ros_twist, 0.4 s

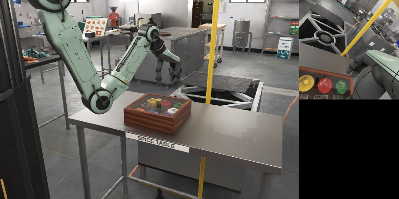R 497 288 199, 0 0 -100, 83 56 0, 70, tips 20 12 149, 30 100 150, 8 101 149, -13 49 80. Base. Camera 331 -898 558, 7 93 -36, 100 -7 0

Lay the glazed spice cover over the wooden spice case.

finished: true
